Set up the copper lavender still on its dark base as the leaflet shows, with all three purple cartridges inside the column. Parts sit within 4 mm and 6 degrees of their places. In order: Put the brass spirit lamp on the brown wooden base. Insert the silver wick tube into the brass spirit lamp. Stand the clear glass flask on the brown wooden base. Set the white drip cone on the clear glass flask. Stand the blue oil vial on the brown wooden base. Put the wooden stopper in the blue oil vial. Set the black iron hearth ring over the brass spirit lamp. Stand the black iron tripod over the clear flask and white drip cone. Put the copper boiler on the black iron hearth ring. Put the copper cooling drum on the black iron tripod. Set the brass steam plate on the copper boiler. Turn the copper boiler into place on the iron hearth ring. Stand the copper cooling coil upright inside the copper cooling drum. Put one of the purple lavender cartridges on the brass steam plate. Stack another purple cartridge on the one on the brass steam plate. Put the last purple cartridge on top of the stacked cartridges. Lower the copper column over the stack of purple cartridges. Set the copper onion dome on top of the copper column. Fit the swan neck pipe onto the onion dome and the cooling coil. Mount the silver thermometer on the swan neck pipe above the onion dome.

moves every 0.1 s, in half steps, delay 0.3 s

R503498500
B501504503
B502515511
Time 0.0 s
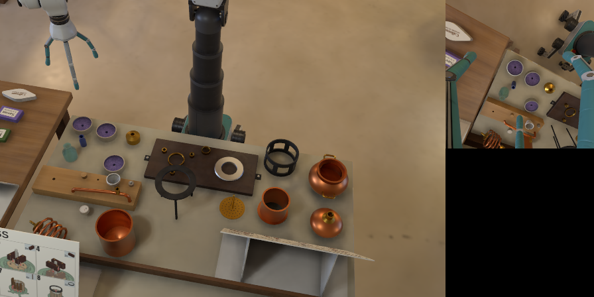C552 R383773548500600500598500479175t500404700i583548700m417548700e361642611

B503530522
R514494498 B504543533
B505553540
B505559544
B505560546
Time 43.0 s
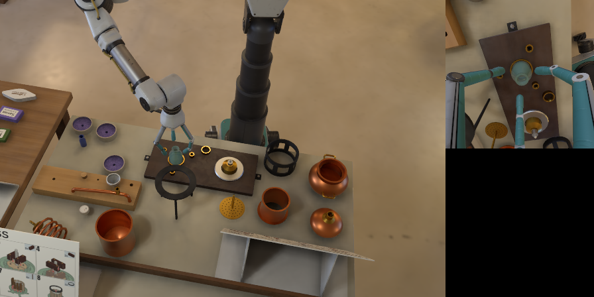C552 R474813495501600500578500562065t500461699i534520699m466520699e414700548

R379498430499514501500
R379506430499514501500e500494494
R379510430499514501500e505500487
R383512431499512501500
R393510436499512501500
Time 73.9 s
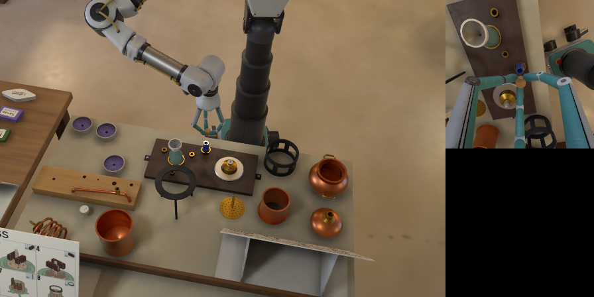C552 R503806509499600500578501563014t500489698i511507699m486509699e423710538

R497548500500500494500e494502511
R499542501500500494500
R500536500
R501526501
R501520501
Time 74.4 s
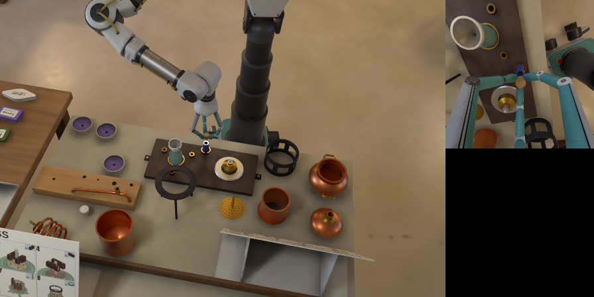C552 R502813508502600501578498563014t500489698i511507699m486509699e423711539

R501514501
R501514501
R501516501
R501518501
hold
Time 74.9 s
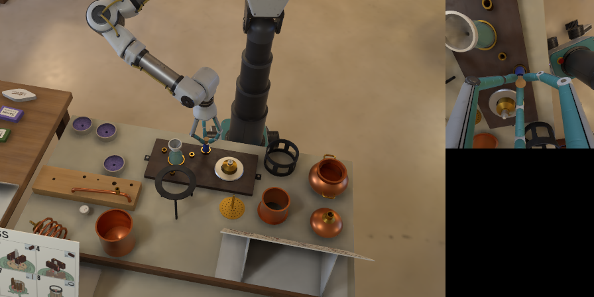C552 R502818508504600501578497563014t500489698i511507699m486509699e424712540

R503506503
hold
hold
hold
Rt500503499i492497497m508497497
Rt500499500i500500501m500500501
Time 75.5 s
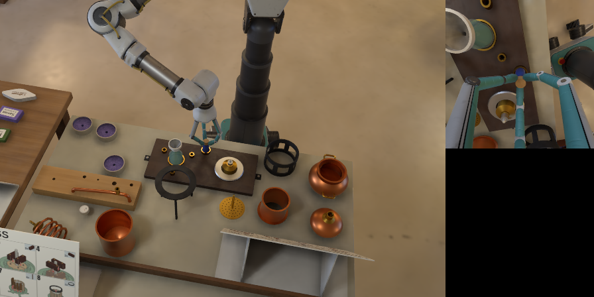C552 R502820508504600501578497563015t500489698i511507699m486509699e424713540

Ri501500500m499500500
Rt500499500i501501500m499501500
Rt500498500i501501499m499501499
Rt500497500i502502500m498501500
Rt500491500i507504500m493504500
Rt500491500i507504500m495503500
Rt500493501i505502500m498501500
hold
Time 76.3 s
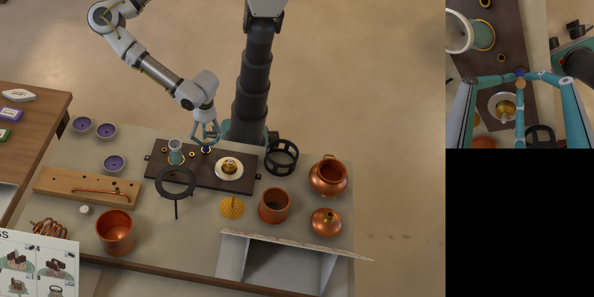C552 R502821508504600501578497563025t500483699i516510699m481511699e424714540

R501490501
R501474501
R507454502500498500500t500494500i506503500m495503500
R517434501500494500500t500489500i510506500m490506500
R541428497499490501500t500485500i514508500m486508500
R577434494499484501500t500484500i514508500m485508500
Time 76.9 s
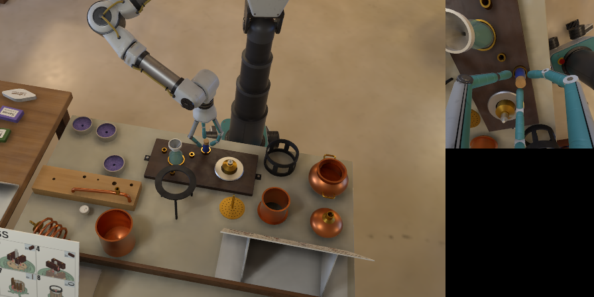C552 R502820508504600501578497563035t500476699i520512699m479512699e424713540

R609450491500480503500t500484500i515509500m485508500e564532428
R632466488500478503500t500484500i515509500m485508500e589546414
R642482487500476503500t500484500i515509500m485509500
R648494487500476503500t500484500i514508500m485509500
R650500488499476501500t500484500i514508500m486508500
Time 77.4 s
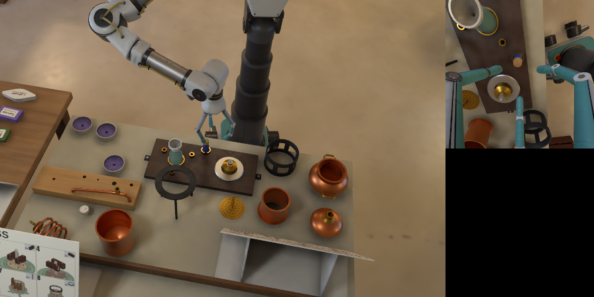C552 R514807507503600500572497570086t500450700i543525699m457525700e432716530

R650504488499476501500t500488500i511506500m489506500
R649506486497476503500
R648508487497476503500e636528443
R639508490499478501500e630520452
R626506491499480501500
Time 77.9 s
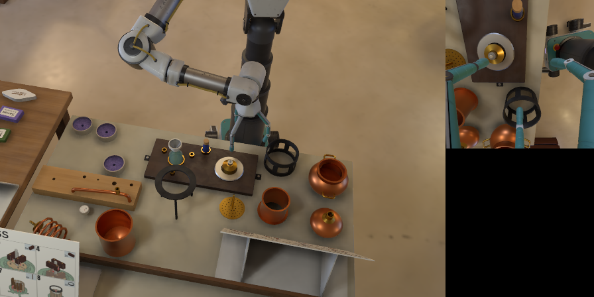C552 R543807504502600501559498580137t500425700i565537700m435537700e457726514

R606506490499482501500
R587504493497486500500
R562502496497490500500
hold
hold
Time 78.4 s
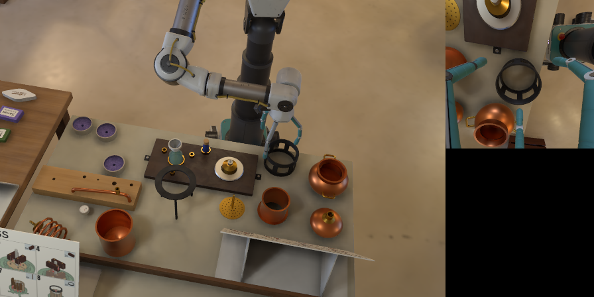C552 R566808501500600501548500588139t500424700i566538700m434538700e478729507

hold
hold
R503516503501500499500
R503536503
R501556501
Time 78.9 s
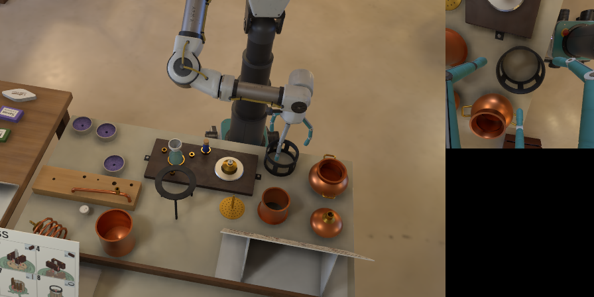C552 R574809501500600499544501590139t500424700i566538700m434538700e485730505

R503566503
R501564501
R503554503
R503534503
R501518501
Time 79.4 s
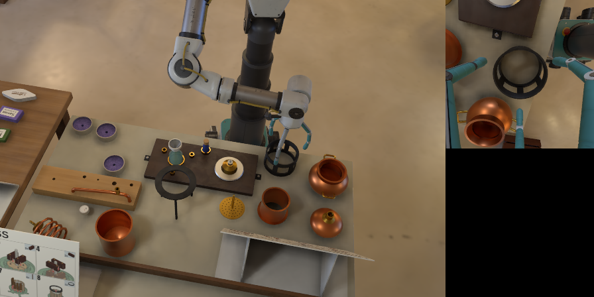C552 R574817501500600500544500590139t500424700i566538700m434538700e486733508

hold
hold
hold
hold
R500498503
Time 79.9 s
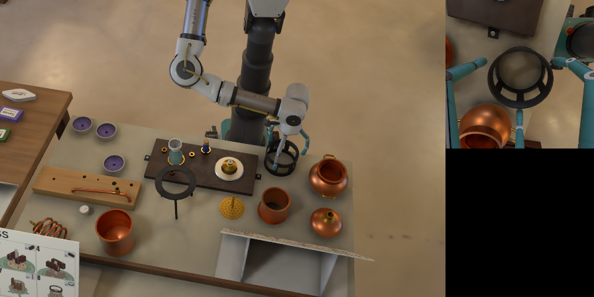C552 R574823501500600500544500590139t500424700i566538700m434538700e487735509

R497498503t500502500i498499500m502499500
Rt500504500i496498500m504498500
Rt500504500i496498500
Rt500504500i496498500m504498500
Rt500504500i496498500m504498500
Rt500504500i496497500m504498500
Rt500504500i496497500m504498500
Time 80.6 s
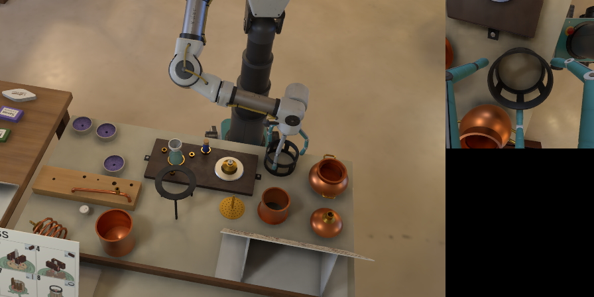C552 R574823501500600500544500590132t500428700i562536700m437536700e486735509

Rt500504500i496497500m504498500
Rt500504500i496498500m504498500
Rt500504500i500501500m499500500
Rt500505500
Ri492496500m508496500
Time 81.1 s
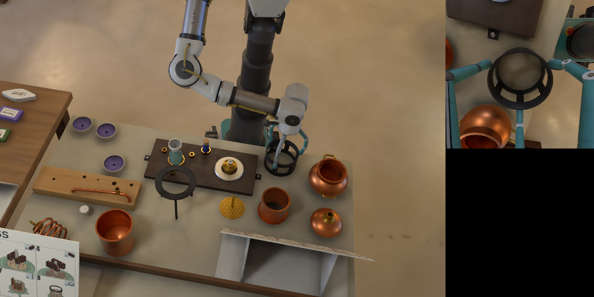C552 R574823501500600500544500590119t500435700i557533699m442534700e486735509

Rt500514500i478487500m521488500
Rt500524499i466479498m534481498
R503496503t500527498i464479496m536480497
R501484501
R501470501500502500500
R497448500500510500500t500525498i464479496
R490430498500518500500
R473412495500528500500
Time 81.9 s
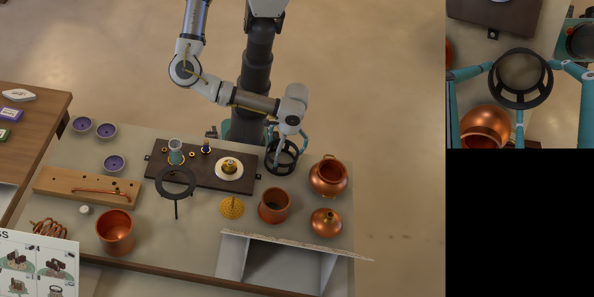C552 R574823501500600500544500590114t500439699i556532699m443533699e486735509

R452404490500536500500
R424406484500542500500
R400414476500546500500
R379430471501548501500
R368448468500550503500
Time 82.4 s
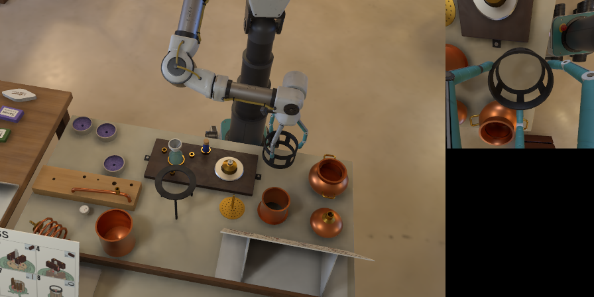C552 R567806499501600500561499580114t500440699i556532699m443533699e478730508

R365462468500550503500
R368474468500548503500e384460543
R379484471500542500500t500525499m536481497
R395494476500538500500
R420508482500530500500
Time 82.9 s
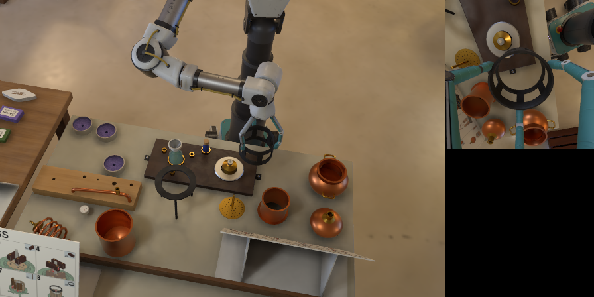C552 R542797493501600500583500555114t500440699i556532699m443533699e455724514

R442518488501524501500i464480497m536481497
R469518493
R486510497499508501500
hold
hold
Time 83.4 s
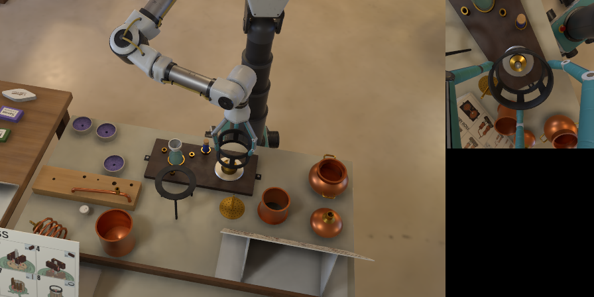C552 R526798489501600500593499538114t500440699i556532699m444533699e443720520

hold
R500514503
R500532503
R500552503501500499500
R500562503
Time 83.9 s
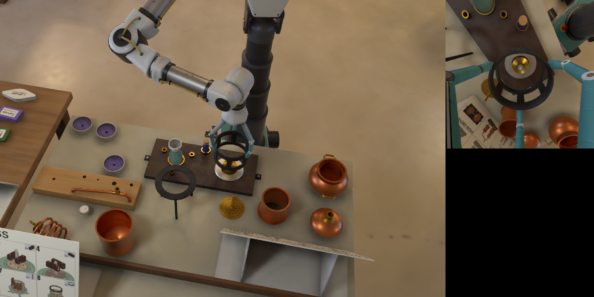C552 R525800489500600500593500536114t500440699i556532700m444533699e442720521

R500564503
R501558504
R503546503
R503534503
R501524501
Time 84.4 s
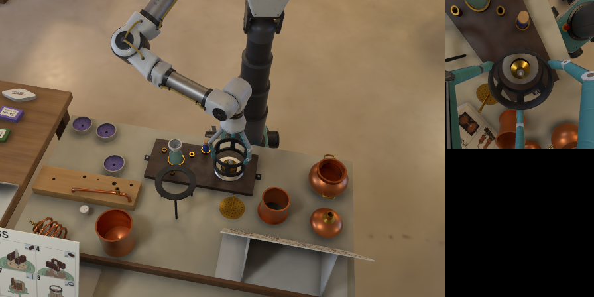C552 R525810489501600500593499536114t500440699i556532700m444533699e443724523

R501516501
R501514501
R501512501i463481496m537482497
R500508503
hold
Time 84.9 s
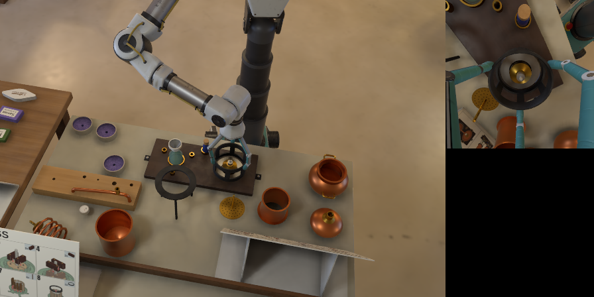C552 R525817489501600500593499536114t500440699i556532700m444533699e445726525

hold
R501500501t500518500i473485499m528486499
Rt500506500i491495500m509495500
Rt500499500i501500500m499500500
Rt500499500i501500500m499501500
Rt500498500i501501500m499501500
Rt500498500i501501500m499501500
Rt500493500i504502500m496502500
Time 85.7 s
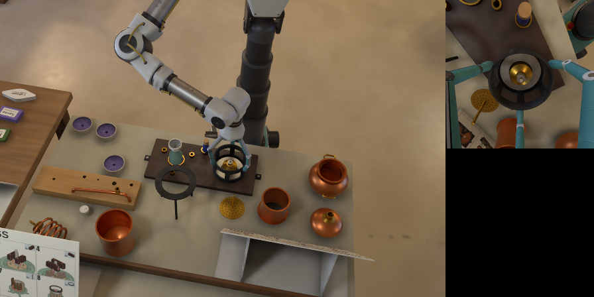C552 R525819489501600500593499536119t500438699i558534699m442535699e445727525

Rt500488500i509505500m491504500
Rt500490500i507504500
Ri502501500m497501500
R503496503m501499500
R503482503
R501462501t500497500i502501500m499500500
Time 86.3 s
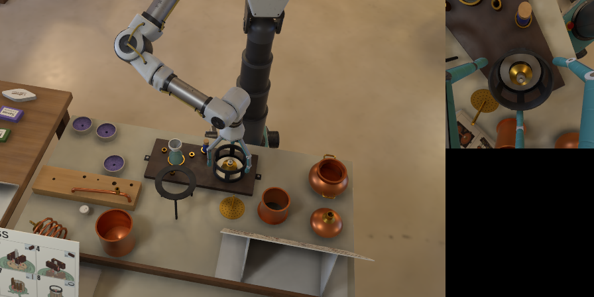C552 R525819489501600500593499536139t500425699i566538699m433539699e445727525

R494436497t500492500i507504500m494503500
R485418490
R463410472e464448490
R439410453
R416418434501500501500
R402430422
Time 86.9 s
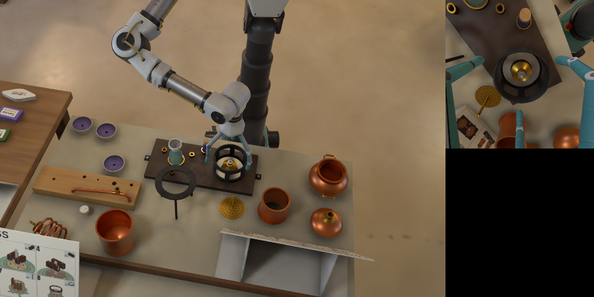C552 R523810488501600500593499536152t500417699i572541699m429541699e442722524

R392442415
R388450410
R385458410
R387464412499500501500
R394474419
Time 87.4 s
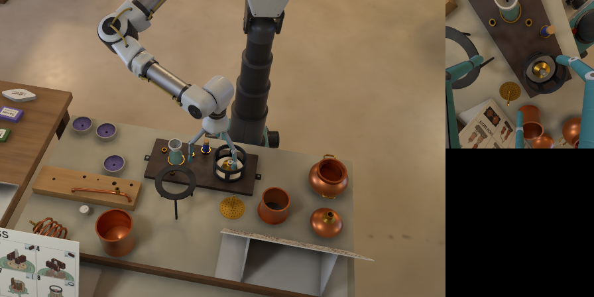C552 R508796476501600500593499536153t500417699i572542699m428541699e434713525

R406484426
R425498441
R445512459
R468514478
hold
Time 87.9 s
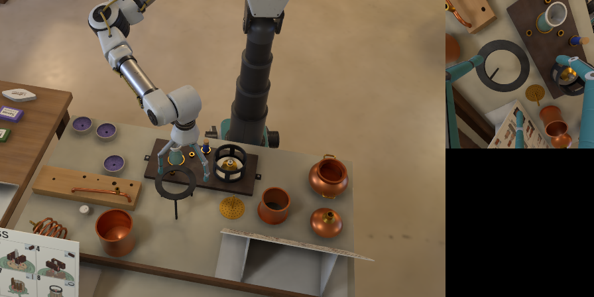C552 R486790458501600501593499536153t500417699i572542699m428541699e429706526

hold
hold
hold
R501516501
R503536500499498501500
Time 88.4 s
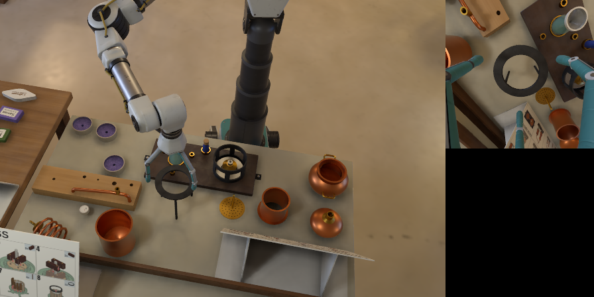C552 R478792453500600500593500536153t500417699i572542699m428541699e429706526

R504560502
R503576503
R503582503
R501582501
R501570501
R501556501
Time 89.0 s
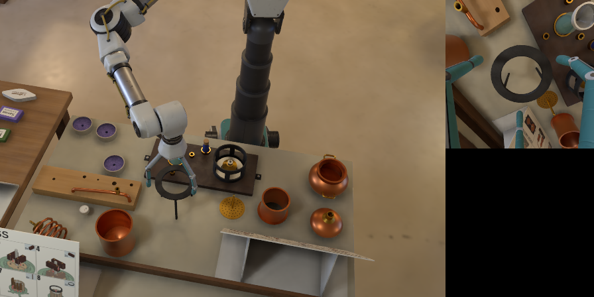C552 R479802453500600500593500537153t500417699i572542699m428541699e432710526

R501534504
hold
R503504503
hold
hold
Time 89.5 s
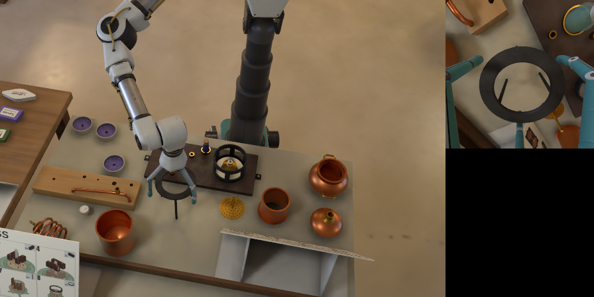C552 R478814453500600500593500537153t500417699i572542699m428541699e434714526

hold
Rt500507500i495497500m505497500
Rt500512500i490494500m510494500
Rt500513500i490494500m511494500
Rt500513500i489494500m511494500
Rt500513500i489494500m511494500
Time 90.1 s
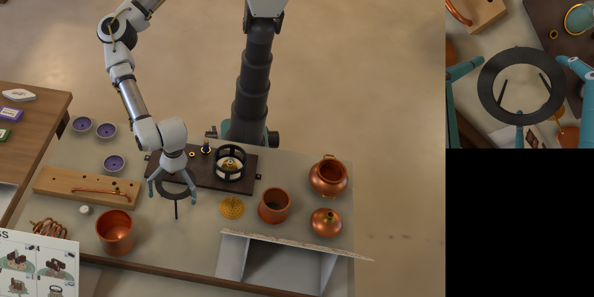C552 R478815453500600500593500537144t500422699i569540699m432539699e434715526

Rt500513500i489494500m511494500
Rt500500501i490494500m510494500
Rt500503500i496497500m504497500
Rt500510500i491494501m509494501
Rt500518499i485491500m514492500
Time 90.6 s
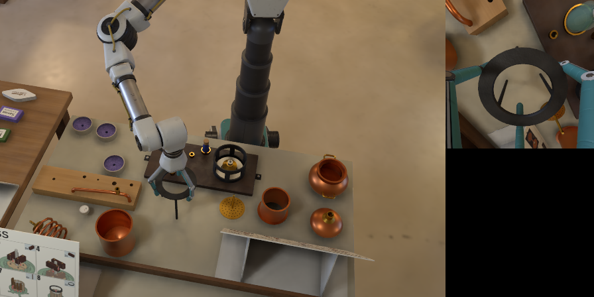C552 R478815453500600500593500537106t500440699i551530699m450529699e434715526

R501490501t500515500i485490500m515492500
R501480501t500513500i485490500m514491500
R503462506499502501500
R501444510499504501500m514491500
R499428525500508500500
R499414542500510500500
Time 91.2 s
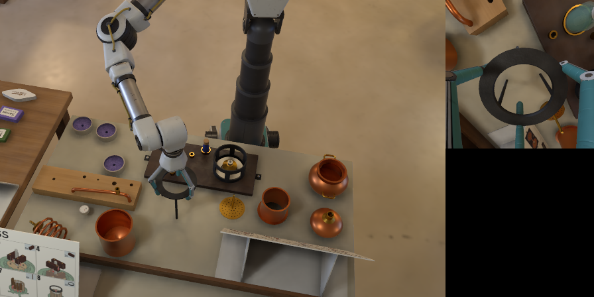C552 R478813453500600500593500536100t500444699i550529699m451528699e434714526

R498408565500512500500
R496404586500512500500
R494408605501514499500
R494412613501514499500
R494418619503514500500e441436569
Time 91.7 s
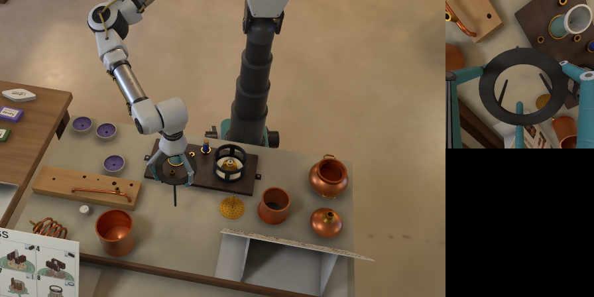C552 R478798461499600499595501530100t500444699i550529699m451528699e425707532

R494426619503514500500
R495436614503514500500
R494448605503512500500
R496466589503510500500
R498488568501508499500
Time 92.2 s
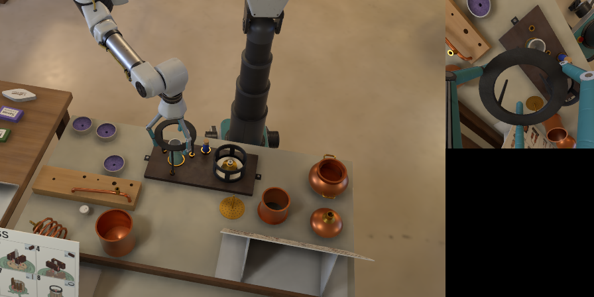C552 R476784481499600499598501522100t500444699i550528699m451528699e416697543

R500502547
hold
hold
hold
hold
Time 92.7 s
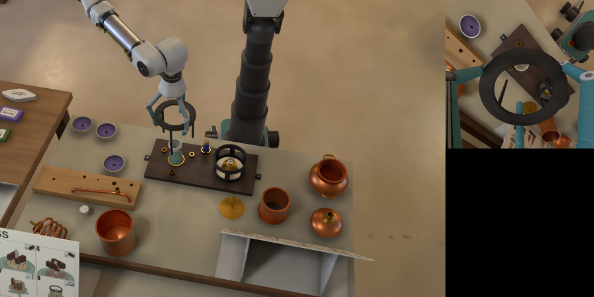C552 R475780496500600499599500516100t500444699i550528699m451528699e410689553

R503496503
hold
R503504503
R500520503
R497540503500498500500
R497558503
R497570503
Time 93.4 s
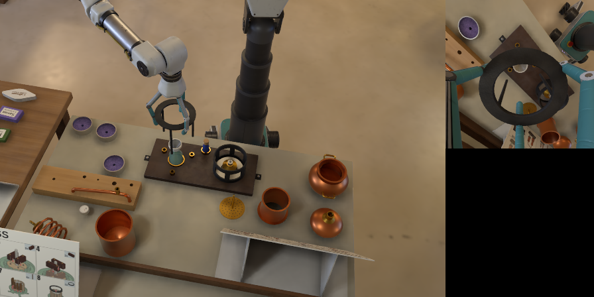C552 R475781497500600500599500516100t500444699i550528699m451528699e410689554

R499578501
R500578503500498500500
R501572501
R501560501
R503546503
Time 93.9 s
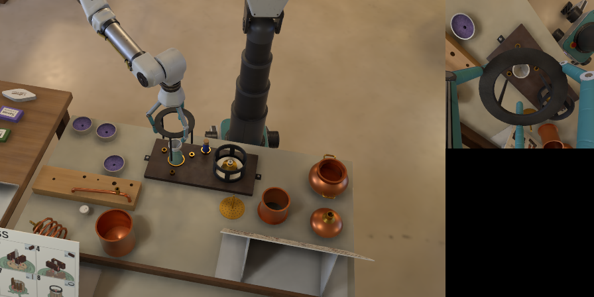C552 R474794497500600500599500516100t500444699i550528699m451528699e411695552

R503532503
R503520503
R503516503
R503514503i485492500m515492500
R503514503
